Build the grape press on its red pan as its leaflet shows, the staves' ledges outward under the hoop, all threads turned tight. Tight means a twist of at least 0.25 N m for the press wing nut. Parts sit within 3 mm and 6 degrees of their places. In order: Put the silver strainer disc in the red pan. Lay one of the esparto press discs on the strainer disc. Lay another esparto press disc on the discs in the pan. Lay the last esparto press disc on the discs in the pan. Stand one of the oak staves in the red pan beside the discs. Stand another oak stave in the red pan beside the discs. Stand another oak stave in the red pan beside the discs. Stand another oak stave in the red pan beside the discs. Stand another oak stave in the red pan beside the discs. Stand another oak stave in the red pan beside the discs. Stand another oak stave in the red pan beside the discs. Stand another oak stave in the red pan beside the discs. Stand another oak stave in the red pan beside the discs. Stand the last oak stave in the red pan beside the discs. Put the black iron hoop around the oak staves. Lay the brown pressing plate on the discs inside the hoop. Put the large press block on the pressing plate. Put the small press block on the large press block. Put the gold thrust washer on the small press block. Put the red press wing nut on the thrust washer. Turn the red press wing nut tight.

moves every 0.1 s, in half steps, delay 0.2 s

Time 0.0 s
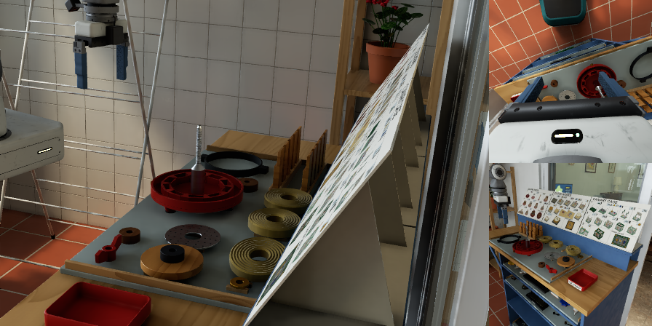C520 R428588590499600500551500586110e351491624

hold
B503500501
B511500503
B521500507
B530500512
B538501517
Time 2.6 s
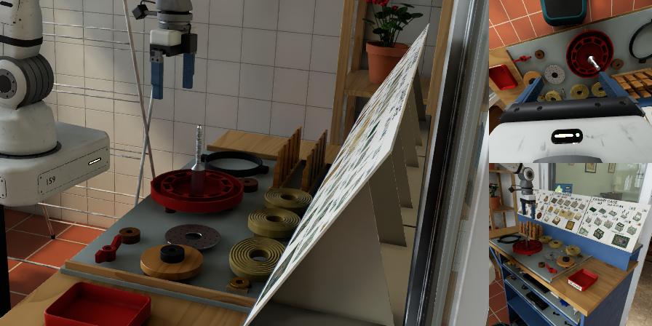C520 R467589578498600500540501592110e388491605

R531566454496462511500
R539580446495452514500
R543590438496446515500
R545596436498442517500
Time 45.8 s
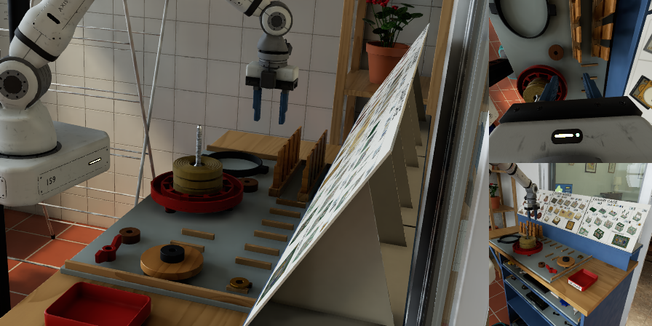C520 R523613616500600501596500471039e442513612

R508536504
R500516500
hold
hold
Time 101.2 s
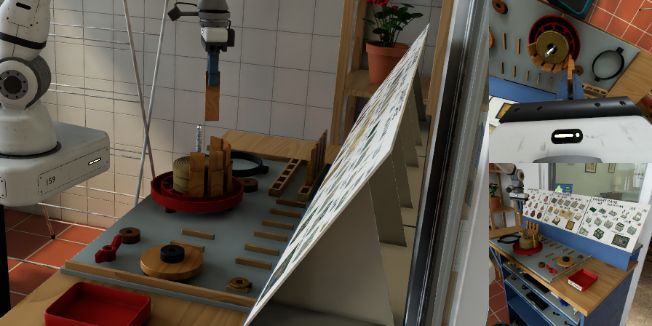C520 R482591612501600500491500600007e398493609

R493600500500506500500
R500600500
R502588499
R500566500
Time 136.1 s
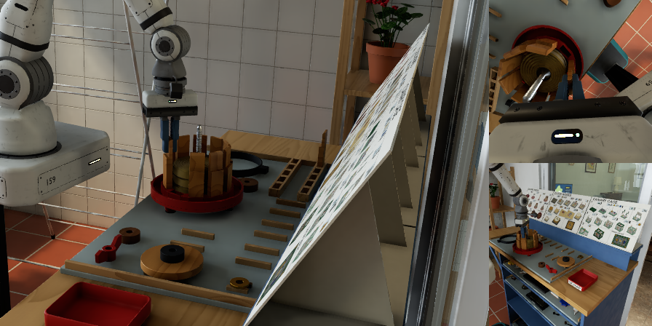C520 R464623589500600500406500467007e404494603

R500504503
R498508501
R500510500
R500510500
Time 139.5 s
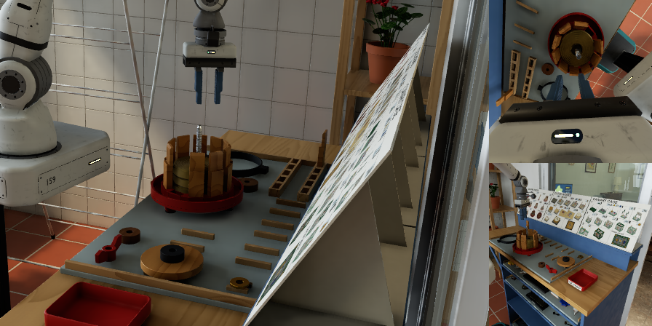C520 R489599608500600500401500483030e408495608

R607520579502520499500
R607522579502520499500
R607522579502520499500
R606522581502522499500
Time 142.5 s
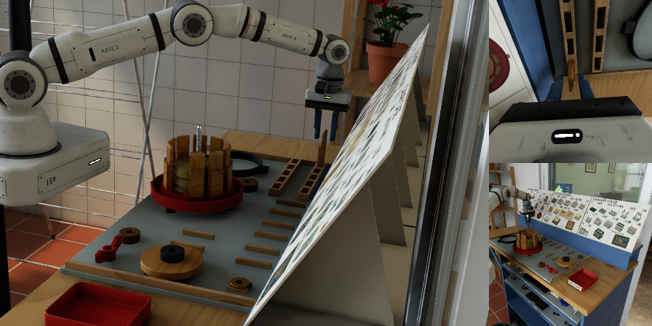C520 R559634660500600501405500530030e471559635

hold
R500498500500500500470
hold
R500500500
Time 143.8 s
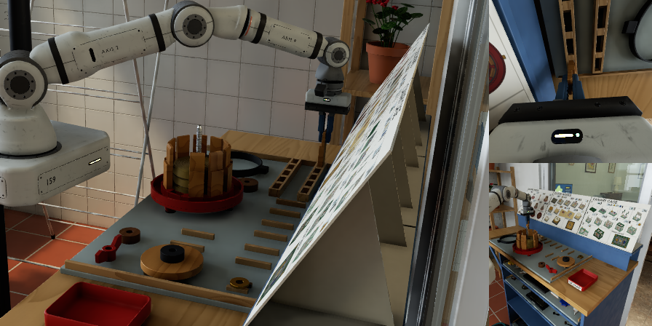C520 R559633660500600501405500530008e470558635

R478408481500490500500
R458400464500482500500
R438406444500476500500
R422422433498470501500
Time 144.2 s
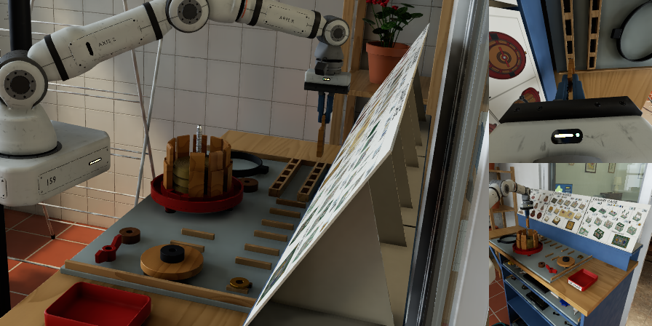C520 R555616656501600501403500523007e465545632

R413438425498466501500
R410450420498462501500
R406460415498462501500
R405466417498460501500
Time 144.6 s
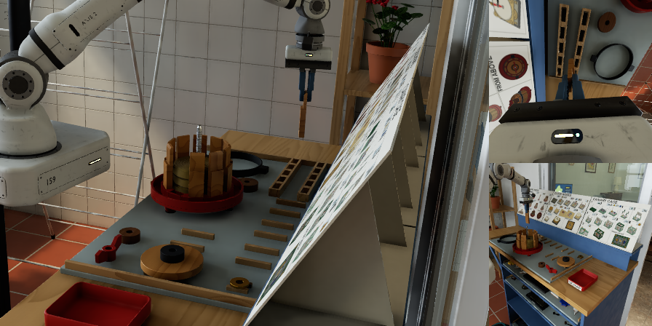C520 R537602641501600500400501500007e449520623

R405468417498460501500
R405466417498462501500
R405466414498462501500
R405466414498460501500
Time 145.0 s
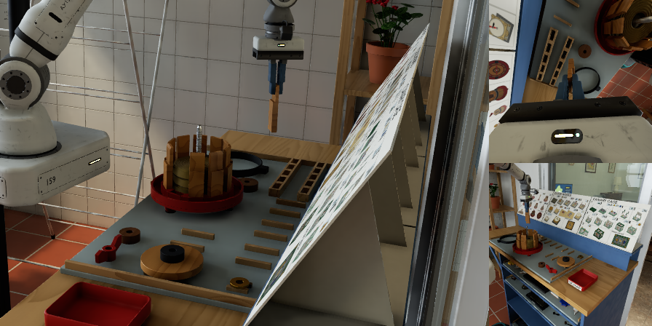C520 R517595624501600500404501472007e430505614

R406468415498460501500
R406468415498460501500
R406468415498462501500
R405470414498462501500
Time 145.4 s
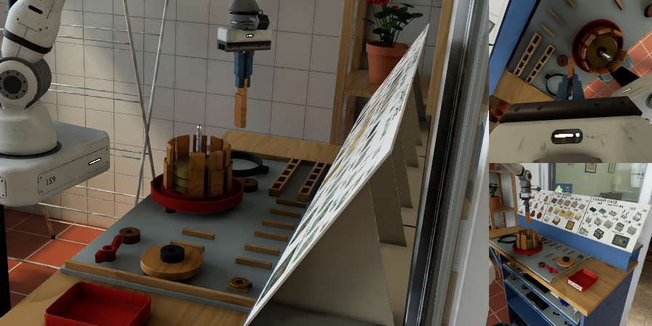C520 R497588606501600500416501446007e410496608

R406482415498462501500
R411496419497462502500
R428520434497468502500
R448540451498478501500
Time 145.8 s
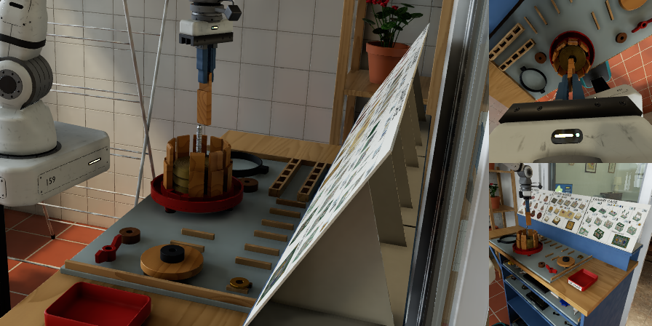C520 R480585591501600501431501427007e396492606

R471546472500488503500
R488542484498494501500
R498532494
R499522498500500500500
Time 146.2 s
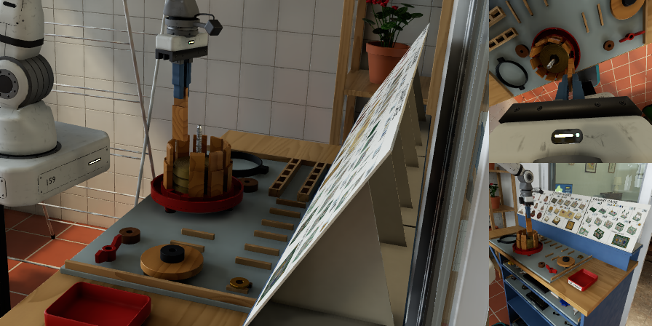C520 R470593582500600500443500418007e391492605

R500510500
hold
hold
hold
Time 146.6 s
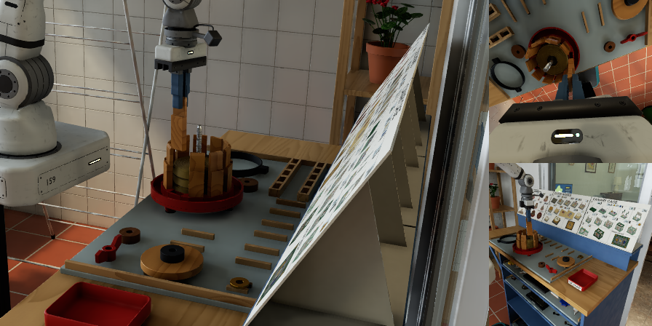C520 R470596582500600500443500418007e392492605

hold
R501510502
R500522503
R500544503
R500562500
R502576499
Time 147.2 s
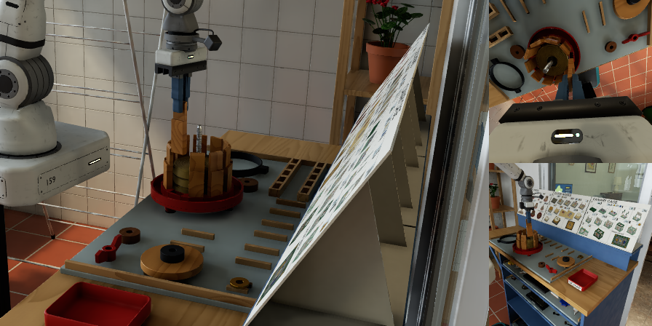C520 R470601583500600500443500418007e395492604

R502576499
R500560500
R500542500
R498528501
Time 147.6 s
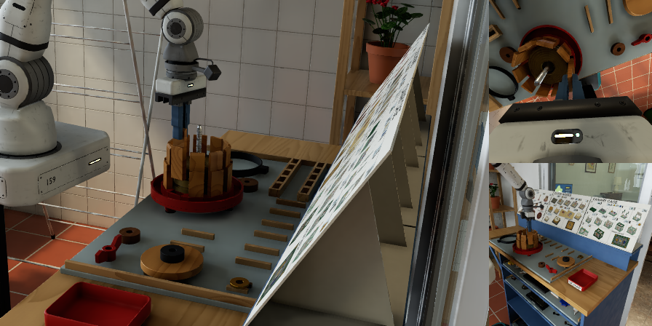C520 R470616583500600500443500418007e404494601

R500520500
R500508500
hold
hold
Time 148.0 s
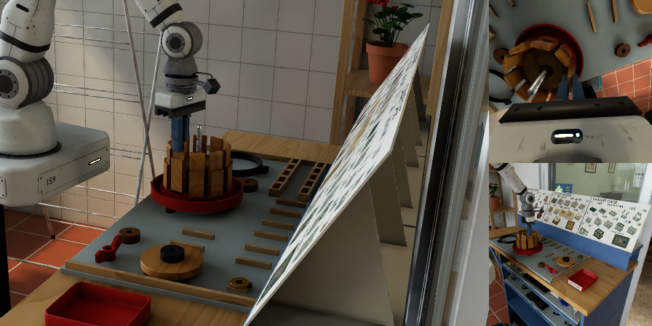C520 R470620583500600500443500418007e407495601

R500500500
hold
hold
hold
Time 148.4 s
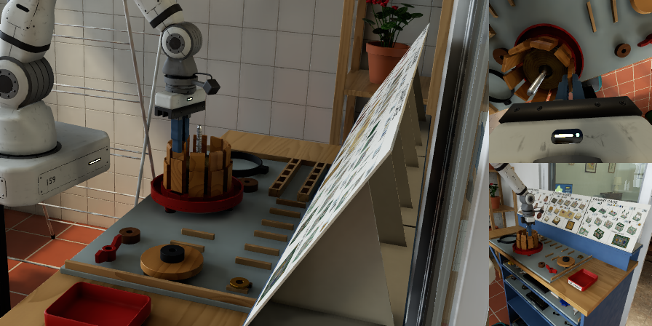C520 R470620583500600500443500418007e407495601

R499502498
R497504500
R497508500
R497510500
R499512498
R500512500
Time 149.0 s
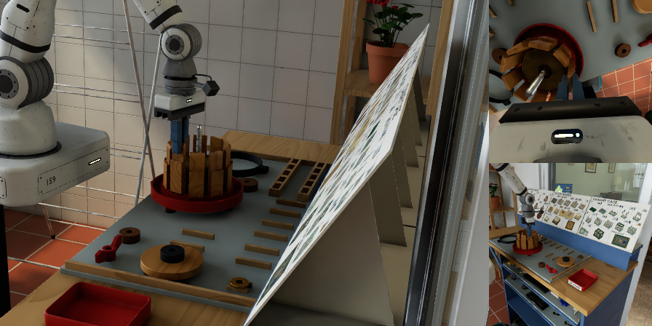C520 R470621583500600500443500418007e408495600

R500510500
R500510500
R500510500
R500512500
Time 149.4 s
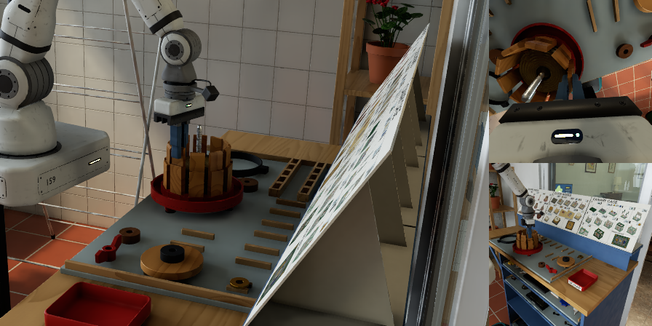C520 R470624582500600500443500418007e410496600

R500512500
R500500500
hold
hold
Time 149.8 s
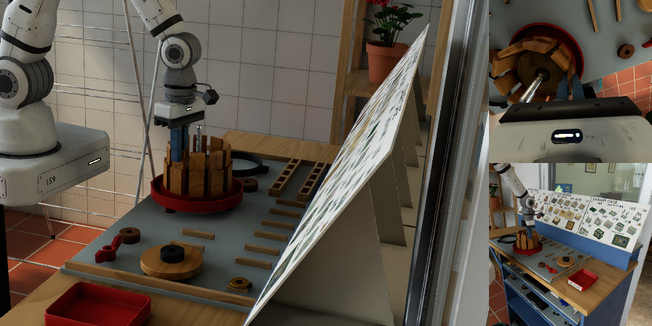C520 R470625582500600500443500418007e411497599

hold
hold
hold
R500500500500500500515
hold
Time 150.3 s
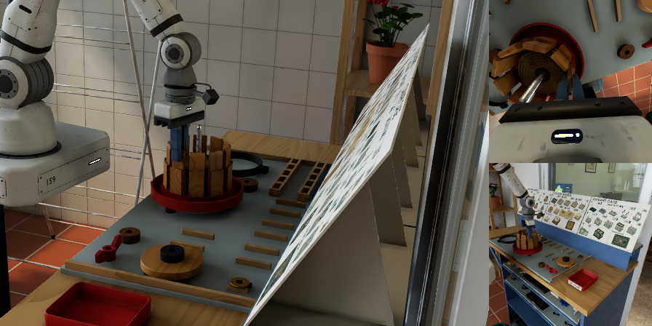C520 R470625582500600500443500418007e411497599

hold
hold
hold
R498492501
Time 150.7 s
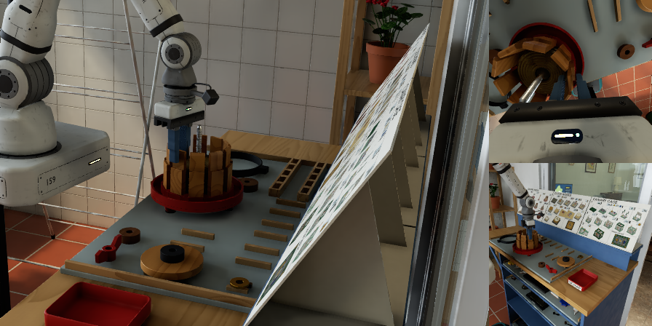C520 R470626582500600500443500418022e411497599

R498482501
R498460501
R500438500
R500424513500498500500
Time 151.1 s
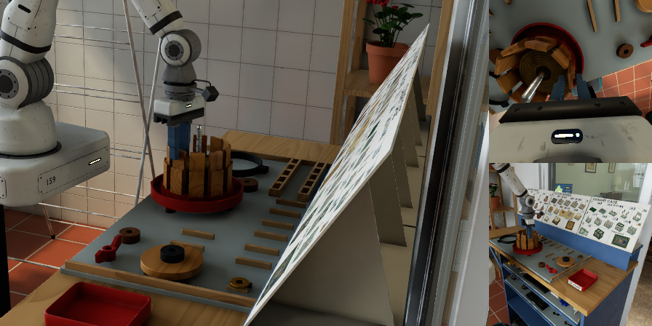C520 R470622582500600500443500418022e408495600

R502422529500498500524
R506436558500496500500
R508460584501494502500
R511488604501492502500
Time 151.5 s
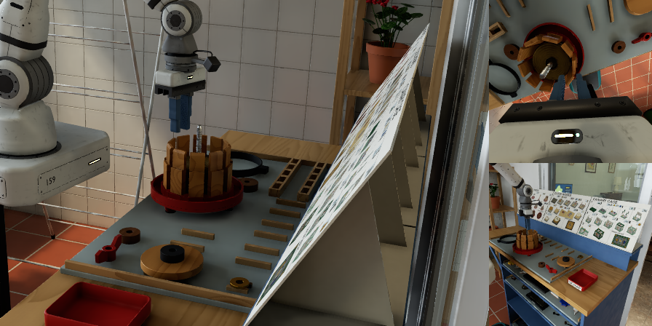C520 R470606589501600499444500417023e397493605

R512512616500492500500
R513530623502492499500
R513540623503492500500
R512548619503492500500
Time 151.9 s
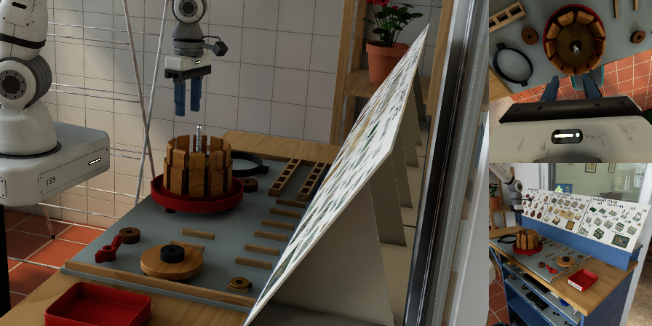C520 R473606608500600499448499415046e397493608

R511552617503492500500
R509552618502492499500
R512552619502490499500
R513556618503490500500
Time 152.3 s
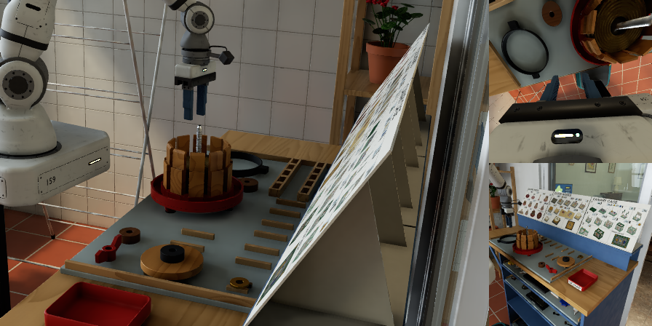C520 R475617636500600499454499411046e409496617

R511560614503492500500
R511566607502494499500
R509574598502494499500
R507580572
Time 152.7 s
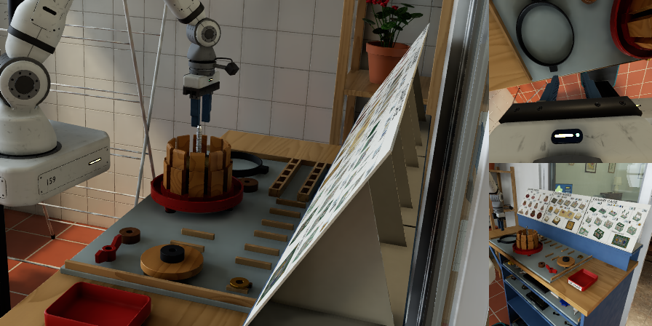C520 R478629659500600499459499409046e421503630

R505578544503496500500
R502562519
R500542507
R500522500500500500500
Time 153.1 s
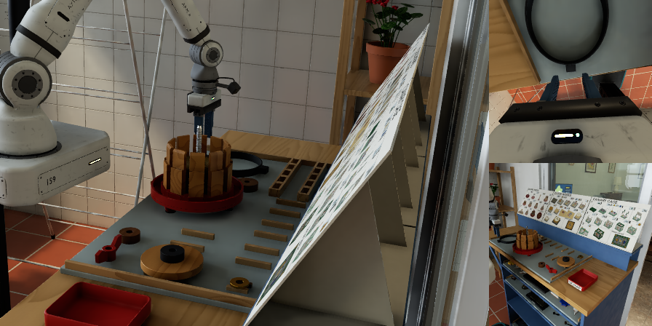C520 R479643669500600500462500408046e429510639

R500508500
hold
hold
hold
R500508497
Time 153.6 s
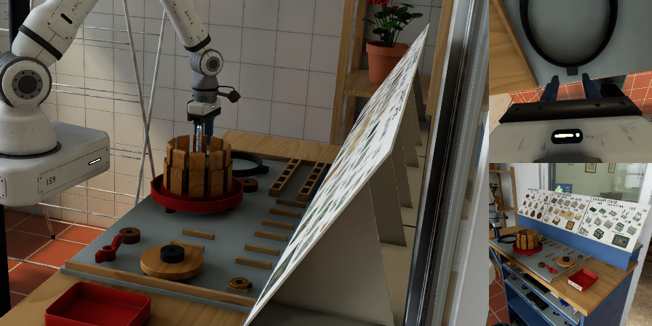C520 R479647670500600500462500408046e432513641

R499518496
R499528496500502500500
R500532497
R500532497
R503528498
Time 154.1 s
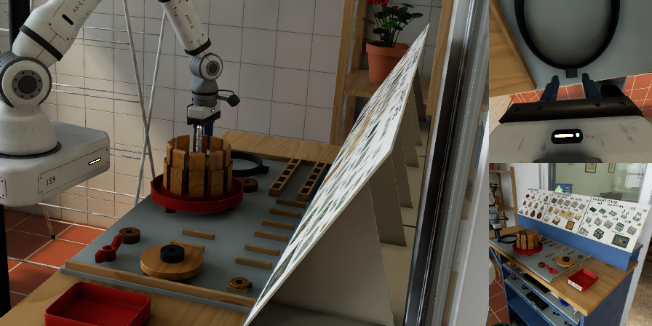C520 R479651669500600500461500408046e435515643

R506518498
R508508497
R506502498
hold
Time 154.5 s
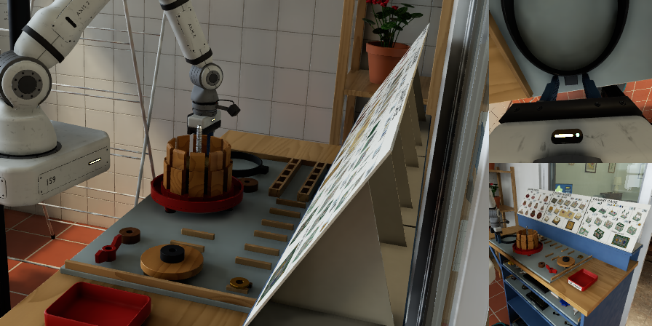C520 R480656669500600500461500408046e438518644

R502500499
R502500499500500500460
R502500499500500500460
R500500500500500500460
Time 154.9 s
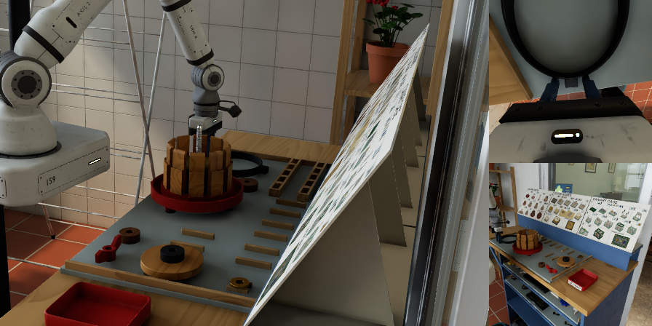C520 R480656668500600500461500408046e438518644

R500500500502500499460
hold
hold
hold
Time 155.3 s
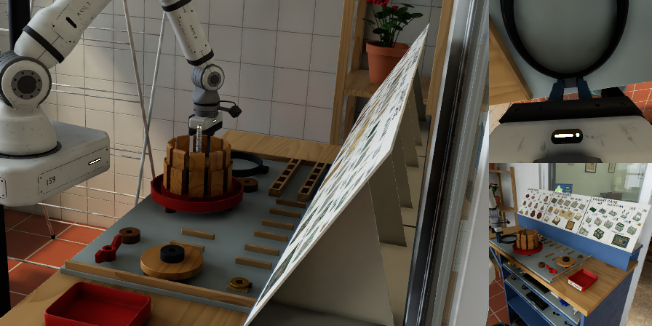C520 R480656668500600500461500408024e438518643

hold
R501492502
R501482502
R502464499499500498500
R499446498
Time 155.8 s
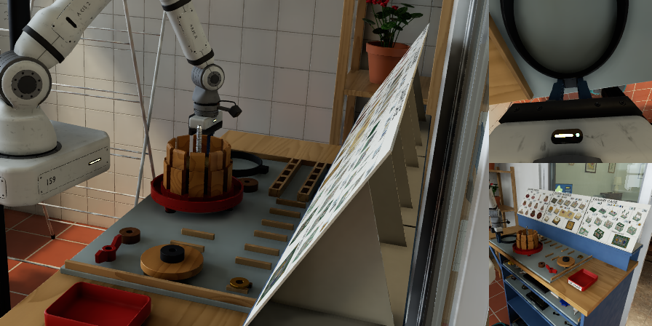C520 R480655669499600501461501408024e438517643

R501424494498504497500
R500410487499510498500
R503398470499522498500
R505392456499534498500
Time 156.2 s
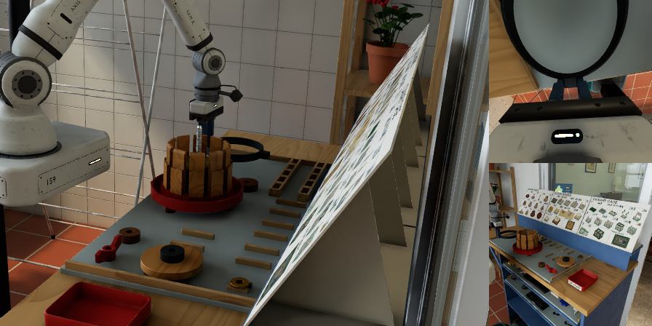C520 R480640667500600500458500409024e430510638

R507392440499546498500
R509398428500556500500
R509406416500566500500
R511414409499572498500
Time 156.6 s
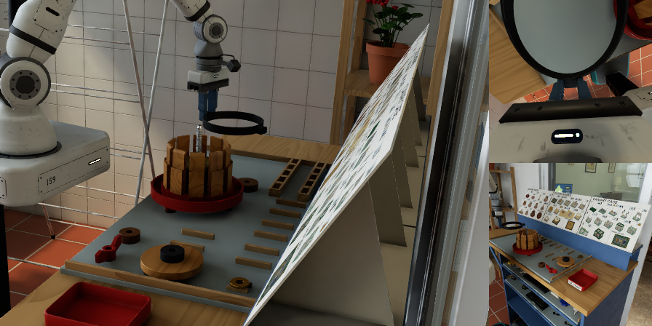C520 R481621658500600500435500424024e420502629

R512424403499576498500
R511434402499578498500
R511452404497574500500
R509470413497566500500
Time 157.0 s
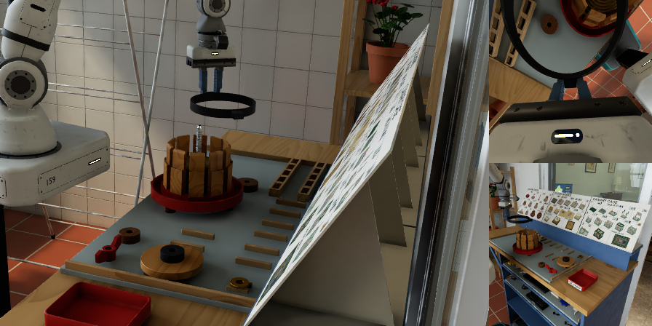C520 R484603637500600501403501474024e407495616

R510496427497556500500
R507518440498548501500
R506544455498536501500
R506558468497526500500
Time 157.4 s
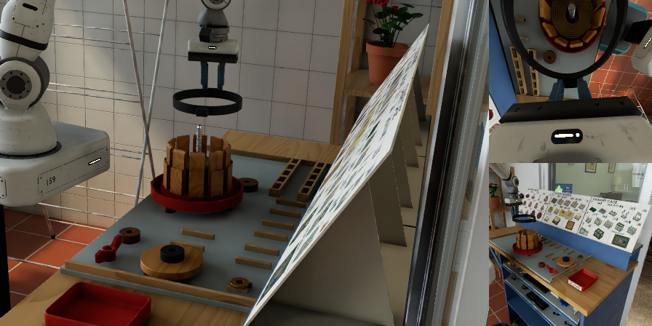C520 R485601621500600501401500516024e406495612

R503562480497514500500
R500554490497508500500
R499538496
R499524498
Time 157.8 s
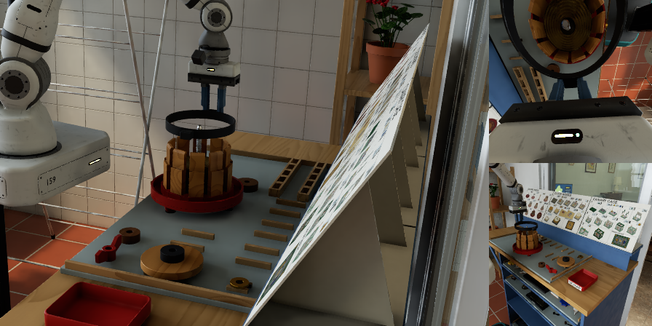C520 R486614617501600501404500529024e413497611

hold
hold
hold
R500498500
